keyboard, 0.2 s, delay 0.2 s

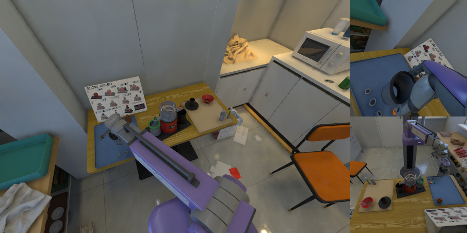R -360 726 504, 7 100 7, -70 0 72, 82, tips 15 0 122, 23 98 121, 6 96 123, -8 28 64, -17 31 56. Base. Head -20 49. Camera 1671, 0 75 66, 100 0 0

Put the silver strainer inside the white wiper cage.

> d31 r28 w21 e4 x15
